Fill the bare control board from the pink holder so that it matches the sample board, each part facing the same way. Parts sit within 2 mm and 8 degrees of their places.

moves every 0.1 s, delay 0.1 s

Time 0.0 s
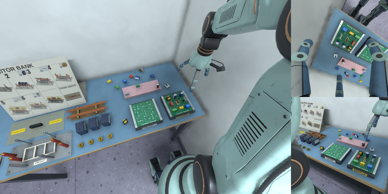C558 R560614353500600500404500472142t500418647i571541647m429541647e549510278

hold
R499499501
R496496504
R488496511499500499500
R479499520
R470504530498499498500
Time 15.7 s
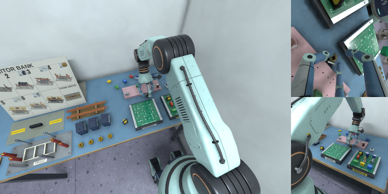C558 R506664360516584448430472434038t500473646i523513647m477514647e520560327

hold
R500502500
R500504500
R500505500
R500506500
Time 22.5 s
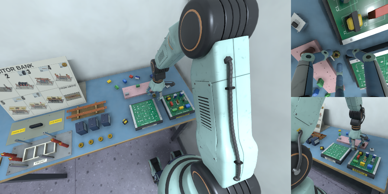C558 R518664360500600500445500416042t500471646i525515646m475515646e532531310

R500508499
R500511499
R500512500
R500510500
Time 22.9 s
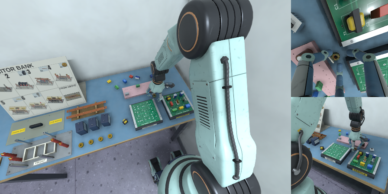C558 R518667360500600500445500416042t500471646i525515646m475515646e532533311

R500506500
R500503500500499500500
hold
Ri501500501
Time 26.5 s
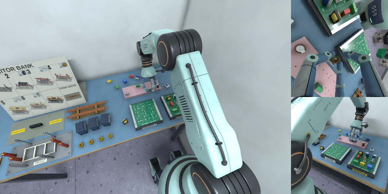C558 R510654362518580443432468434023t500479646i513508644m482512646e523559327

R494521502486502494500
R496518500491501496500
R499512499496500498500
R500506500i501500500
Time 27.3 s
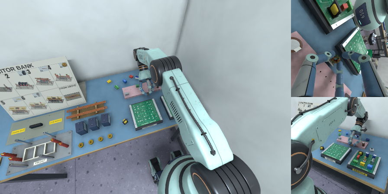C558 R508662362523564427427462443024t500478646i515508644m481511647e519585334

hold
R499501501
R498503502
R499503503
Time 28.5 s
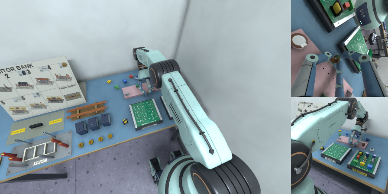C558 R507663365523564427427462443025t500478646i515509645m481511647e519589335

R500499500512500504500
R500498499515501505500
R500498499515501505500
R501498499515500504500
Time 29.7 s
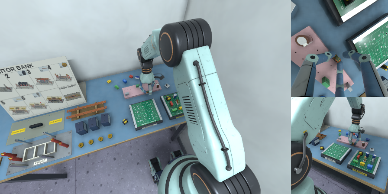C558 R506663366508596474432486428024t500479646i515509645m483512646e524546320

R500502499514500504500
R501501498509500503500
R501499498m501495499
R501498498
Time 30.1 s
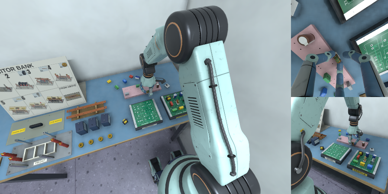C558 R506663366502600493432496427024t500478646i515509645m482512646e526538314

R500496498
R500492499
R500489499
R500491500
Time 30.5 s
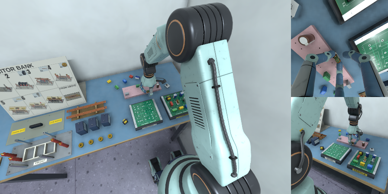C558 R507662365502600493432496427025t500478647i515509645m481511647e527536313

R500494500
hold
hold
hold
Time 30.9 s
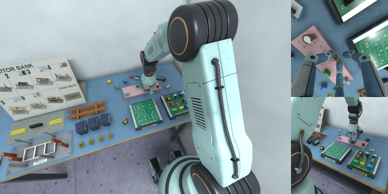C558 R507659365502600493432496427025t500478647i515509645m481511647e527535311

R500496498500503500500
R499491494500507501500
R497487486499517502500
R496486478498528504500
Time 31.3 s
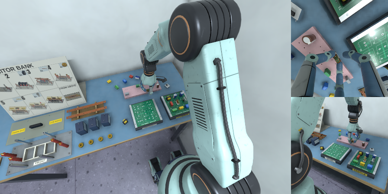C558 R506657363501600493429496430025t500478647i515509645m481511647e528533310

R495489471496537505500
R495493466494542506500
R495496464493544505500
R495498465491544505500
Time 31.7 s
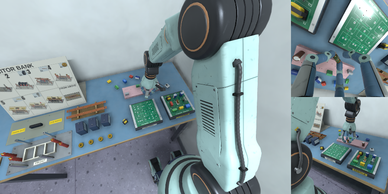C558 R504652351490599491404487475025t500478647i515509645m481511647e531526303

R494499464489544505500
R494501465488543505500
R495505470489536504500
R496508476490528503500
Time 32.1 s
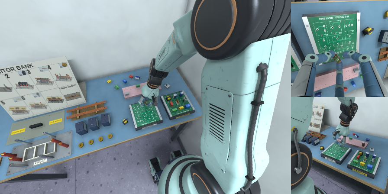C558 R501652336476596488410482541025t500478647i515509645m481511647e533521296

R498509485493518502500
R500507493497508501500
R500504498499502501500
hold
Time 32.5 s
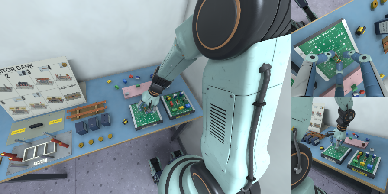C558 R499655329469594487427485566025t500478647i515509645m481511647e534521296

R500500500500500500500
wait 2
R499501500t500503499m504496498
R499502499
R499503499500500501500
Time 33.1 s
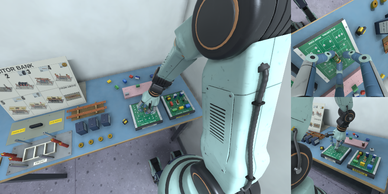C558 R499656329469594487427485567025t500478647i515509645m481511647e533521297

R500503500
hold
R500502500
R500503500
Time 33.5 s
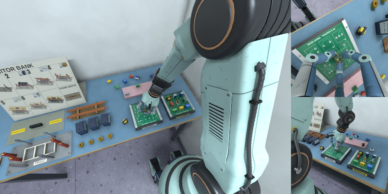C558 R499657329468594487427484567025t500478647i515509645m481511647e533521298

hold
R500502500
hold
R500501500
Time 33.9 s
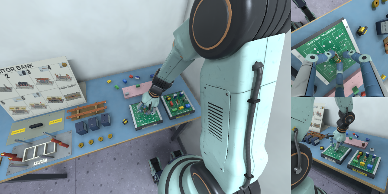C558 R499658329468594487427484567025t500478647i515509645m481512647e533522298

hold
hold
hold
hold
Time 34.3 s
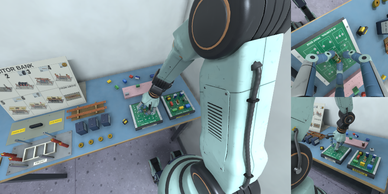C558 R499658329468594487427484567025t500478647i515509645m481512647e533522299

R500502500
Rt500502499m503497498
R500502500t500501500m501499500
Rt500499500i501501500m499501500
Rt500497500i503502500m497502500
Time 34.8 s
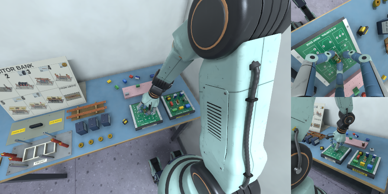C558 R499659329468594487427484567026t500478647i515509645m481512646e533523299

Rt500496500i504502500m496502500
hold
Ri503502501m498500500
Ri503502501
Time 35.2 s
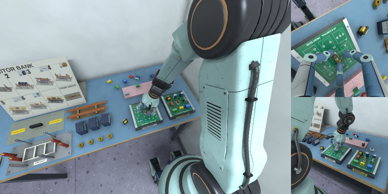C558 R499659329468594487427484567034t500474647i519511645m478514647e533523299

R500499500i503502501
R500496500
R500492500i502501501
R500488500
R500486500
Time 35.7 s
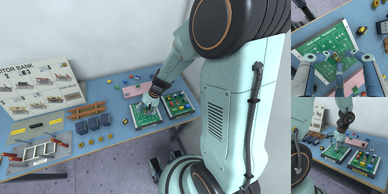C558 R499657329468594487427484567036t500473647i522513646m477513647e533522298

R500487500
R500490500
R500494500
R499497500
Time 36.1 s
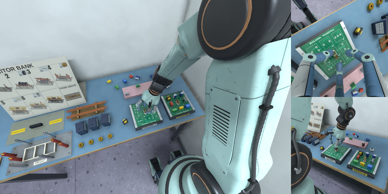C558 R499652329468594487427484567037t500473647i523513647m477513647e535519294

hold
R500500500
hold
hold
R497497502499502499500
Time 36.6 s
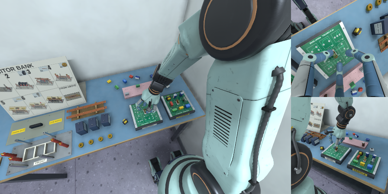C558 R499651329468594487427484567037t500473647i523513647m477513647e535518293

R493494506498505498500t500495500i505503500m495503500
R483493514496513496500t500483500i515509500m485509500
R473493523494521493500t500472500i525514500m475514500
R463496531493528491500t500464500i532518500m468518500
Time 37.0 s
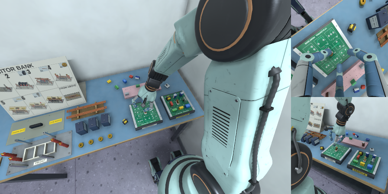C558 R494649333471595487437491577055t500463647i530518647m470518647e533519293

R457500536492533489500t500463499i534520499m466519499
R455503538493535489500t500474500i527516499m473515499
R455504538494536489500i516509499m484509499
R454504538495537490500t500493499
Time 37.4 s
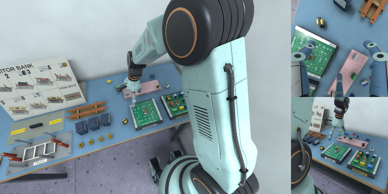C558 R476649349481597488479508598140t500422647i568540647m432539647e523527301

R454504538496537490500t500495499
R455506538497537490500t500497499
R456508537498536490500
R457513536498535490500t500501500
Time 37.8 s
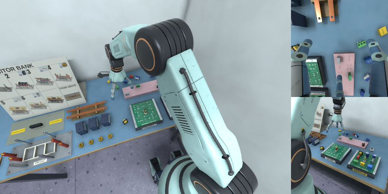C558 R457651366491599490535513593142t500417646i571541647m429541647e509543310

R461517533499532492500
R468519527501526494500
R475520521501520495500
R483518515501514496500
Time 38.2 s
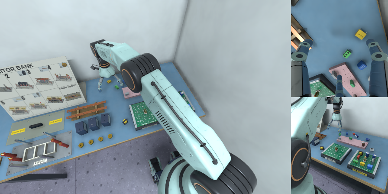C558 R442658379499600490572507569142t500418646i571541647m429541647e496571318

R490514508501508498500
R495508504
hold
R500501501500501500500
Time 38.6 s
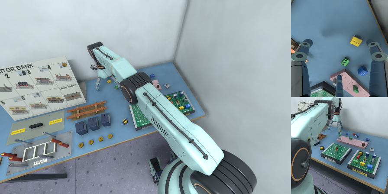C558 R439663382501600491579504561142t500418646i571541647m429541647e492592320

hold
R500501500
hold
hold
R500502500
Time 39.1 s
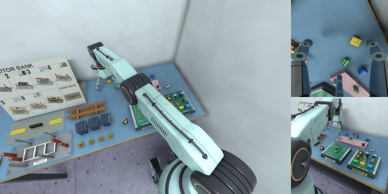C558 R439663382501600491580504560142t500418646i571541647m429541647e492594320

R501505501
R501509501
R500510500
R499508497
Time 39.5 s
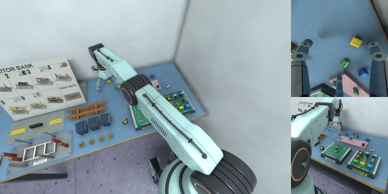C558 R439665382501600491580504561142t500418646i571541647m429541647e492595320

R498504494
R497501491
R497501488
R497500486
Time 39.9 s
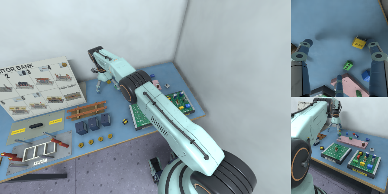C558 R438667379501600491579504561142t500418646i571541647m429541647e491590319

R497499486
R497499485
R497499485
R497500486
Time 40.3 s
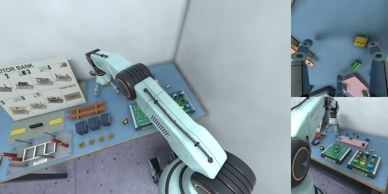C558 R436667373501600491579504561142t500418646i571541647m429541647e491580317

R497500488
R497499491
R498498494
R500495499
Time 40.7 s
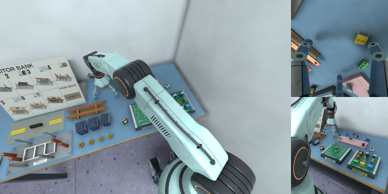C558 R435667368501600491579504561142t500418646i571541647m429541647e490574315

R501491502
R501490502
R500492501
R500495501
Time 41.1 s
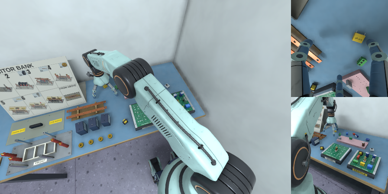C558 R435663369501600491579504561142t500418646i571541647m429541647e491572314

hold
hold
hold
R499497502501501500500
R498493506501504500500t500506500i495497500m505497500
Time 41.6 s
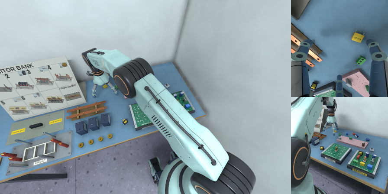C558 R435663369501600491580504560142t500418646i571541647m429541647e491572314

R496493514503510500500t500513500i489494500m511494500
R495497522505516500500
R494503525505518500500t500510500i491495499m509495499
R494509523505516500500t500506500i491495500m509495500
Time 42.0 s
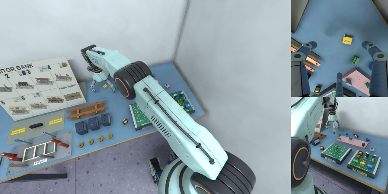C558 R434660376500600496589501546124t500430647i561535647m439535647e490576315

R496511515503510500500t500505500i491495500m510494500
R498508507502504500500t500505500i490494500m511494500
R500504502501501500500t500506500i490495500m510494500
R500501501t500507500i490495500m510494500
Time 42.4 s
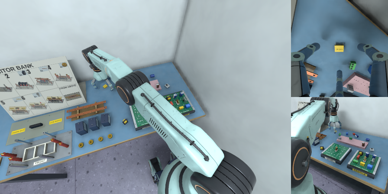C558 R432664382500600500594499534103t500437647i550529647m451529647e489589317

Rt500508500i490494500m510494500
Rt500508500i490494500m510494500
Rt500509500i490494500m510494500
Rt500509500i490494500m511494500
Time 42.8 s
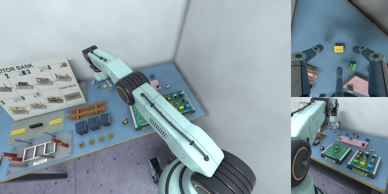C558 R432664382500600500594500534079t500446647i539522647m462522647e489589317

Rt500509500i489494500m510494500
Rt500512500i495497500m505497500
Rt500512500i495497500m504498500
Rt500512500
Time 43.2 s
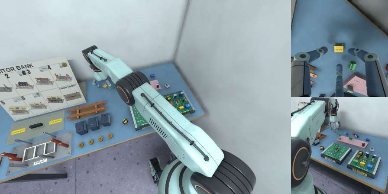C558 R432664382500600500594500534056t500459647i529517647m472516647e489589317

Rt500502499i494497499m505497499
Rt500503500i499499500m501500500
R500501500t500503500
R500503499
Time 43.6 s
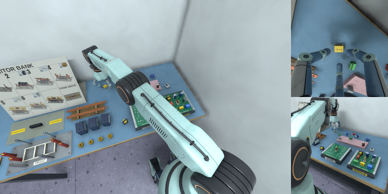C558 R432664382500600500594500534046t500466646i525515647m475515646e489589317

R499506499
R499509499
R500511499
R500510499
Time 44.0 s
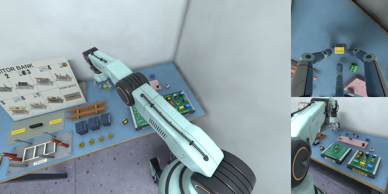C558 R432667381500600500594499534045t500469647i526515647m474516647e489590317

R500508500
R500505500
hold
Ri501501500
Rm499500500
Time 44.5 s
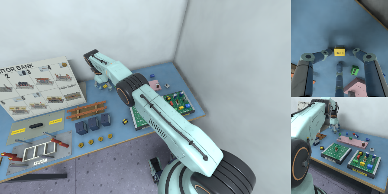C558 R432670381500600500594499534045t500469647i526515646m474515646e489591317

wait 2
Rt500510500i492496500m507495500
Rt500503499i497499499m502498499
Rt500505498i494497498m506496498
Rt500504498i493496498m506497498
hold
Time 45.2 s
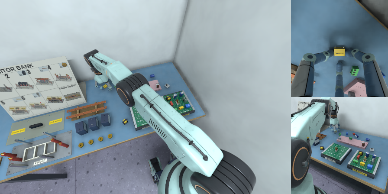C558 R432670381500600500594499534035t500475645i522513645m478512645e489591317

hold
Ri498498499
hold
hold
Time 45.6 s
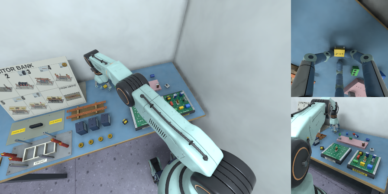C558 R432670381500600500594500534028t500477645i519511645m482510644e489591317

R502495500499501500500
R505488498498502499500
R513477496495504498500
R522468493492506497500
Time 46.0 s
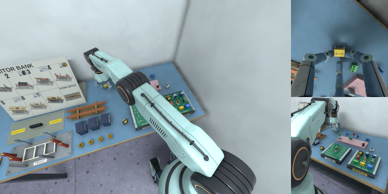C558 R434667380501600498595499532028t500477645i519512645m482510644e489589317

R531464490489508496500
R537468487486509494500i498497500
R543478486484511492500
R547488484482512491500
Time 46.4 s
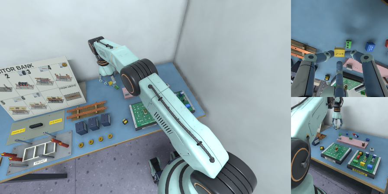C558 R448653376506598481598498520028t500477645i519512645m482510644e495577319

R551496483482513489500
R552500483482513488500
R552503482481512487500
R551506483482511487500
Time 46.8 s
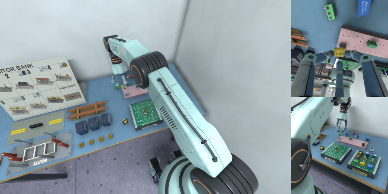C558 R469651367514588455599486503028t500477645i519511646m482510644e503573324

R548513484484510487500
R544519485485509487500
R532522489488507490500
R521523493492504493500
